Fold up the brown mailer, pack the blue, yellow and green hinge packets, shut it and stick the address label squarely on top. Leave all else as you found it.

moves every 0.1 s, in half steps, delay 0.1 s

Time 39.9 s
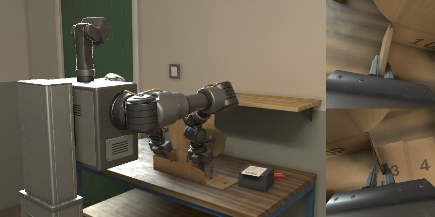C509 R546639670524593527575500434020e555541607 L502637710529590533574500433010e437541711

R503504506500500500500
L507540507
L506528506
R506506506 L506516506
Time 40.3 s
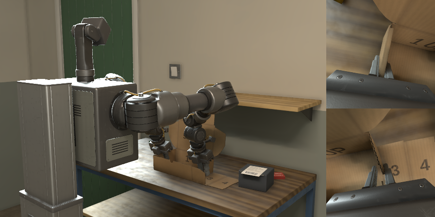C509 R546639670524593527575500434020e555541607 L502638710529590533574501433010e437541711

L506506506
R499502504 L503500508
R492500509 L496500513
R481502517 L483502523
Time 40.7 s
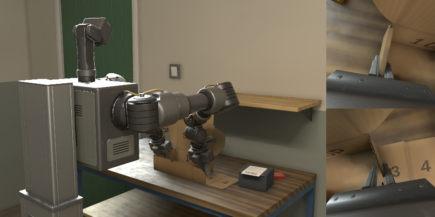C509 R546639671524593527575500434020e555541608 L502637710530589534574500433010e436541712

R465504530 L470504535e469494518
R457506536 L460506542e458498523
R454506539 L456508543e448502525
R457504539 L456508541e450502524
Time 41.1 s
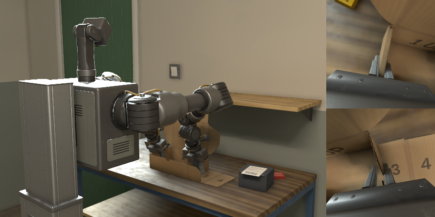C509 R538639678524593527575500434020e548542615 L495636717531588535575500433010e428539716

R457504539 L456508541
R457502539 L456508541
R457502539 L457506542
R457502539 L457508542
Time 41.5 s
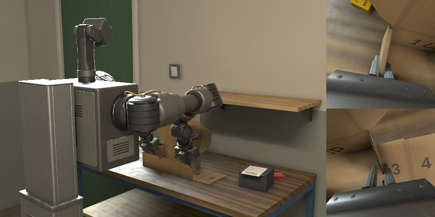C509 R529639686524593527575500434020e540544622 L486636725531588535575500434010e418539721

R458502538 L457508542
R465502533 L463508536e447514515
R475502523 L472506526e456520514
R486502514 L485506516e472520509
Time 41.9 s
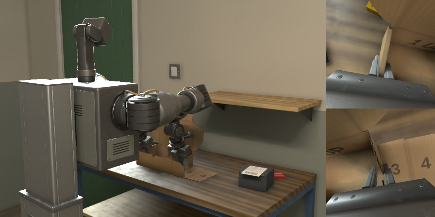C509 R522639692524593527575500434020e531545627 L478636732531588535575500434010e408540724

hold
hold
L500506503
hold
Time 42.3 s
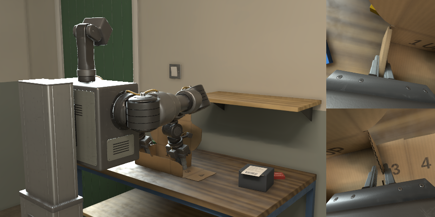C509 R521639693524593527575500434020e530546628 L478636732531588535575500434010e407541724

hold
hold
R501500499
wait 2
R499500501
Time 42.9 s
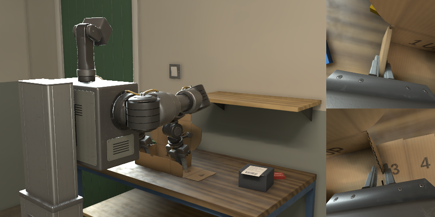C509 R521639693524593527575500434020e531545627 L478636732531588535575500434010e406541724

hold
R499496504501500501516 L500508503
R499476516513500504500 L502512504
R499456530526500508526 L502518504
R485456544531500511500 L503522503
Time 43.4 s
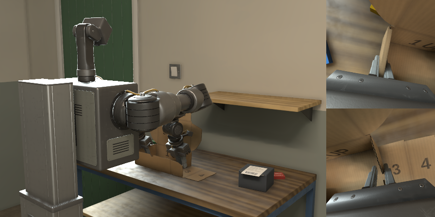C509 R521634696521591535575508434033e535543625 L478637733531589535575500434010e407541724

R469468553529502511517e508494494 L504526504
R464482560523502508500e487502510
R470488566521502507500
R486494567519502507500
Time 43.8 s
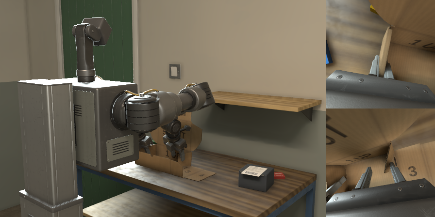C509 R514628707516584551573525436051e534543625 L478637733530589535575500434010e407541724

R498492557514502505490
R502470524507500507500
R501444487499496510481
R501440456493494513500
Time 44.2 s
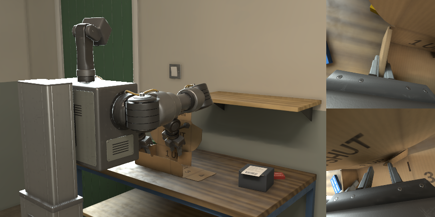C509 R514621712512582556571532438031e536541624 L478637733530589535575500434010e407541724

R497454436489494514491
R491478417486494514500
R488498403483492514491e553480454
R487508396483492514500e553486451
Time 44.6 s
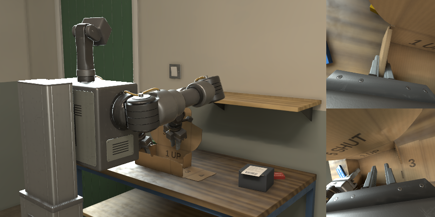C509 R511615694501587550571534438013e547534615 L478637733530589535575501434010e407541724

R486512393485492513487e550488448
R486512390485494513500
R488514391482494513500
R490528404483494512500
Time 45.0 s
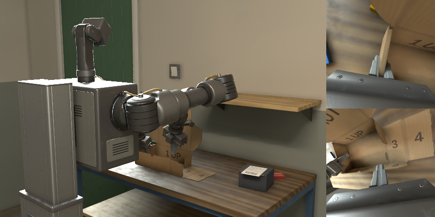C509 R508616672491591541571535438000e557533604 L478637732530589535575501434010e407541724

R495548418487494510500
R502570443
R511580469
R524556512
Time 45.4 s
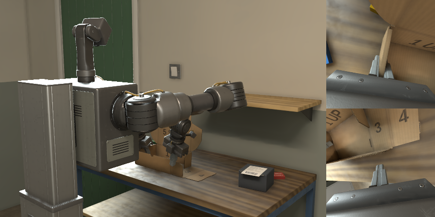C509 R508629658486592536571535438000e563543598 L478637732530589535575501434010e407541724

R541520553e496508507
R547502575
R544500578
R524502579
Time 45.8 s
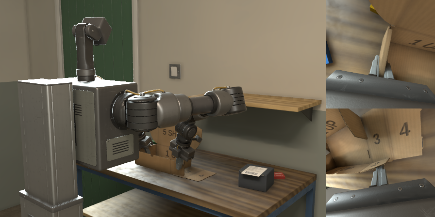C509 R516631671486592535571534438000e561544601 L478637732530589535575501434010e407541724

R504502576
R479502571
R460502562
R449502548
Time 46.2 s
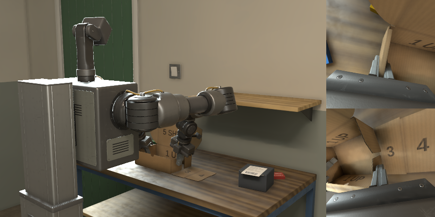C509 R513631684486593535571534438000e552545611 L478637732530589535575501434010e407541724

R444502535
R442502522
R448502511
R468504505e483494517
